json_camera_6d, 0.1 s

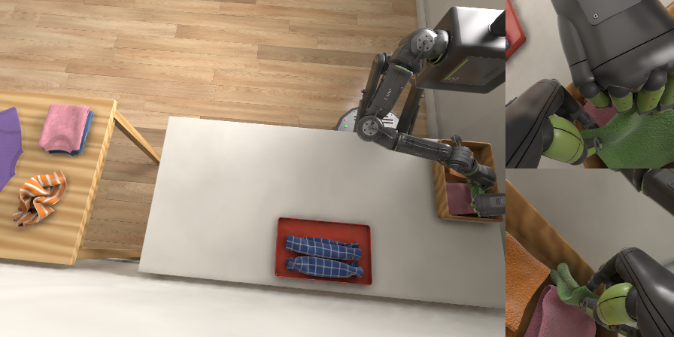R 842 58 1060, 27 55 79, 95 0 -33, 0, tips 14 43 124, 16 62 126, 7 45 63, -10 43 56, -22 42 51. L 836 135 1037, 30 31 90, 95 1 -32, 2, tips 13 -31 125, 17 -50 125, 7 -45 63, -10 -43 56, -22 -42 51. Base. Camera 1125, 0 -29 -96
{"right": {"position": [0.842, 0.058, 1.060], "rotation": [0.181, -0.834, 0.521, 0.945, 0.002, -0.326], "gripper": 0.000, "thumb": [0.014, 0.043, 0.124], "index": [0.016, 0.062, 0.126], "middle": [0.007, 0.045, 0.063], "ring": [-0.010, 0.043, 0.056], "little": [-0.022, 0.042, 0.051]}, "left": {"position": [0.836, 0.135, 1.037], "rotation": [0.103, -0.951, 0.291, 0.949, 0.007, -0.315], "gripper": 0.002, "thumb": [0.013, -0.031, 0.125], "index": [0.017, -0.050, 0.125], "middle": [0.007, -0.045, 0.063], "ring": [-0.010, -0.043, 0.056], "little": [-0.022, -0.042, 0.051]}, "base": [0.000, 0.000, 0.000]}

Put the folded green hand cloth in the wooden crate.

{"right": {"position": [0.837, 0.058, 1.062], "rotation": [0.179, -0.834, 0.521, 0.948, 0.004, -0.318], "gripper": 0.000, "thumb": [0.017, 0.063, 0.116], "index": [0.019, 0.039, 0.117], "middle": [0.007, 0.044, 0.063], "ring": [-0.010, 0.043, 0.056], "little": [-0.021, 0.041, 0.051]}, "left": {"position": [0.831, 0.134, 1.039], "rotation": [0.101, -0.951, 0.291, 0.951, 0.006, -0.310], "gripper": 0.000, "thumb": [0.017, -0.057, 0.115], "index": [0.021, -0.028, 0.115], "middle": [0.007, -0.045, 0.063], "ring": [-0.010, -0.042, 0.056], "little": [-0.021, -0.041, 0.051]}, "base": [0.000, 0.000, 0.000]}
